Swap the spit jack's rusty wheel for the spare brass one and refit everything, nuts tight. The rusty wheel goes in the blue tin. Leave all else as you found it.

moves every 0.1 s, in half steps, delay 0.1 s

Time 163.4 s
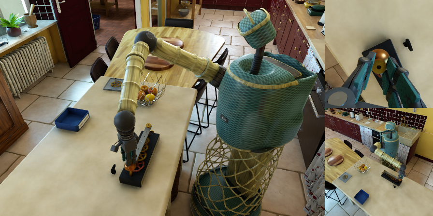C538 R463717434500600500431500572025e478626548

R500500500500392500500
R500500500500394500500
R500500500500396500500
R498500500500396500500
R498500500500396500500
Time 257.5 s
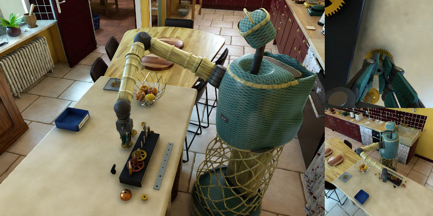C538 R450746493500600500403500526017e473644602

hold
R502498500
R502486500
R502464500
R505444494
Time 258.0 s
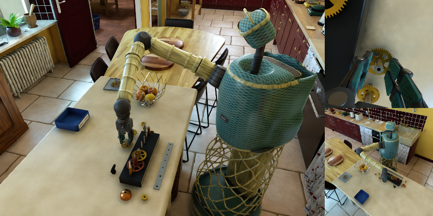C538 R450743493500600499403500526037e474642603

R513430485
R523430466
R535444445
R544454430
R550462425
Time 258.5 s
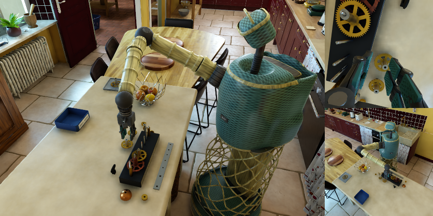C538 R458726481500600500403500526037e475633595

R550466427
R548466430e501480438
R543470438
R534476451
R519484470
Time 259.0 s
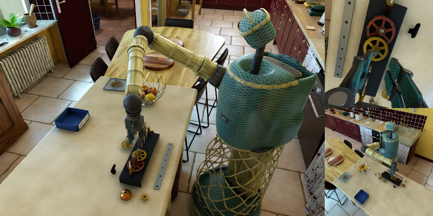C538 R470718464500600500403500526037e476627579

R509494489
hold
R498500500
hold
R500512500
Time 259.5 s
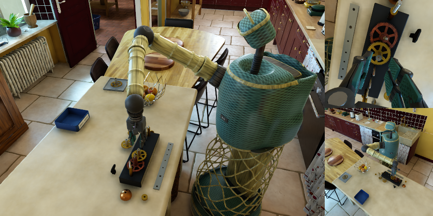C538 R471717462500600500403500526037e476626578

R500532500
R500550500
R500558498
R500554498
R502544500
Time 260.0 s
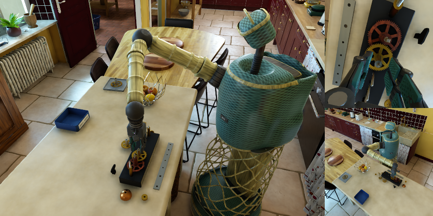C538 R470730462500600500403500526037e474631575

R502528500
R500510500
hold
hold
R502500498500500500463
hold
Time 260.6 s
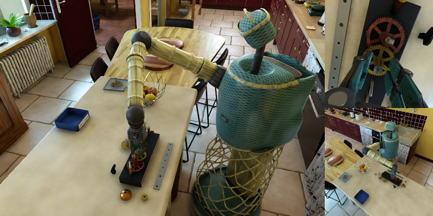C538 R470733462500600500403500526037e473633575

hold
R502498500
R500494500
R502472500
R502448500
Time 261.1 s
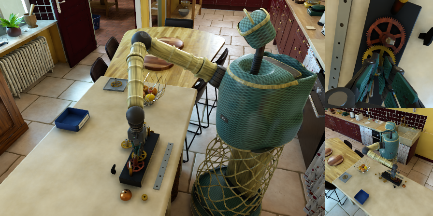C538 R471733462500600500403500526012e473632575

R502432500
R502428500
R500424500
R494426501
R466450507
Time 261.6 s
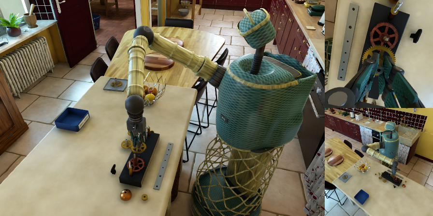C538 R470714462500600499403500526012e478624579

R437482516
R419522519
R417552519
R427568516
R437576514
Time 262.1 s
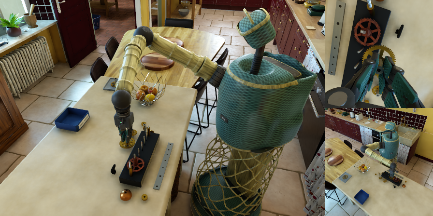C538 R452717467501600500403501526012e474632581

R451582512
R465586509
R480582504
R492574501
R500554498
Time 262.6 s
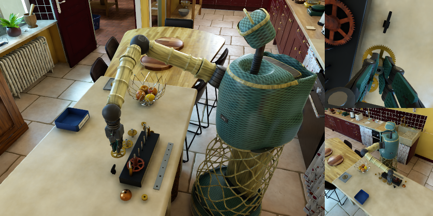C538 R441740469501600500403501526012e469643579

R502532500
R502512500
R502502500
hold
hold
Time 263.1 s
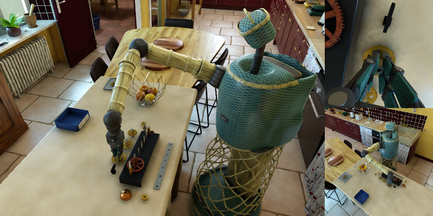C538 R441746469500600500403500526012e468644578

R502500500500500500530
hold
hold
hold
hold
hold
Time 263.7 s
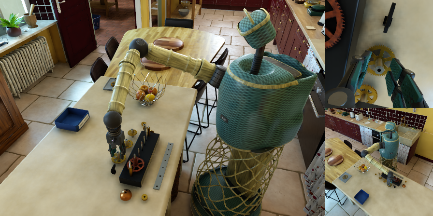C538 R442746469500600500403500526042e468644578

R500486500
R500466500
R504444498
R507426493
R519420484e512470501
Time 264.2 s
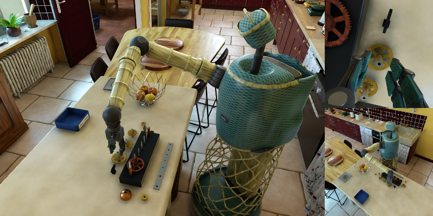C538 R442735469500600499403500526042e470640580

R536422471
R551438459
R562454450
R568470446
R569480444
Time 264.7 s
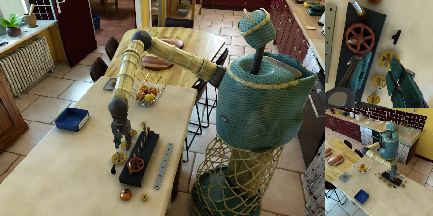C538 R456720457500600500403500526042e474631573

R562486450
R549490462
R528494477
R511498491
R502498498
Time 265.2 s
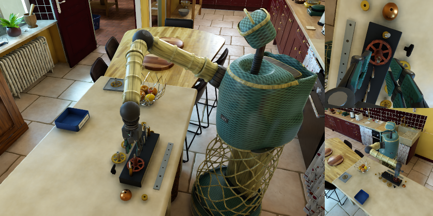C538 R467717449500600500403500526042e476627565

hold
hold
R500522500
R500546500
R500558500
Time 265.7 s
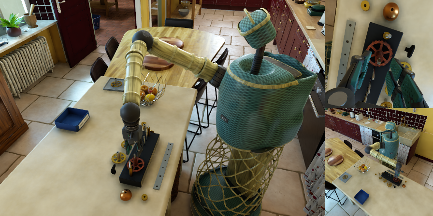C538 R467722449500600500403500526042e474629564

R500556500
R502548500
R502536500
R500520500500500500500
hold
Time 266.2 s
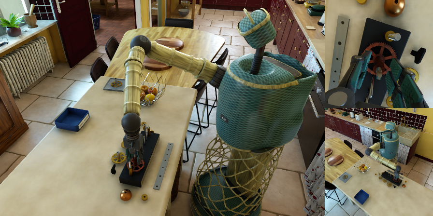C538 R467734449500600500404500526042e472634562

hold
hold
R502500500500500500460
R502500500500500500460
R500500500500500500460
hold
